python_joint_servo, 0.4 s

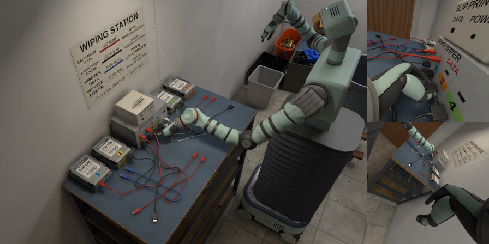R joints 32 59 10 117 129 -121 14, 417 -306 233, 16 -7 -98, 42 91 0, 19, tips 12 17 104, 12 61 105, 6 36 62. L joints 33 25 4 70 -6 -68 150, 640 485 40, 86 7 -50, 16 -98 13, 7, tips 11 -25 104, 13 -53 104, 5 -38 53. Torso joints 289. Base. Camera -20 1256 1132, 38 -59 -71, -84 -54 0
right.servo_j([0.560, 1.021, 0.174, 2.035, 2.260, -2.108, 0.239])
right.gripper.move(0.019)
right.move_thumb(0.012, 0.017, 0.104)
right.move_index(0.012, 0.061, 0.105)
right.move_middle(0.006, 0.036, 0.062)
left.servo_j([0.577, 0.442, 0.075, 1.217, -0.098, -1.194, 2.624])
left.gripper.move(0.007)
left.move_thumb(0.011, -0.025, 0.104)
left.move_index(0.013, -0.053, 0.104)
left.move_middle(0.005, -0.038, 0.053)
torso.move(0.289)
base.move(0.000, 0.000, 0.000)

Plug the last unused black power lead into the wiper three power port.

right.servo_j([0.566, 1.019, 0.168, 2.028, 2.256, -2.110, 0.237])
left.servo_j([0.626, 0.434, 0.072, 1.135, -0.129, -1.173, 2.648])
left.gripper.move(0.000)
left.move_thumb(0.018, -0.061, 0.084)
left.move_index(0.021, -0.019, 0.085)
